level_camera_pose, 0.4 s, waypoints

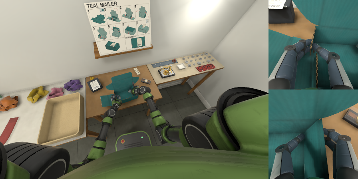R -10 821 509, -15 72 67, 93 -13 35, 39, tips 0 -32 146, 12 27 147, -12 21 147. L -192 808 414, -29 45 84, 94 -1 33, 0, tips 0 4 144, 12 -11 148, -12 -12 148. Base. Camera 851, 0 86 52, 100 0 0
R498705377485572567593487535039t500500500i500500500m500500500 L452702353471545584594499533000t500500500i500500500m500500500 B500500500

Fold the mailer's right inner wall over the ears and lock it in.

R499705378475573564593501535035t500501500i500501500m500492500 L452703354470544585594500533000t500491496i500510496m500514495 B499501500
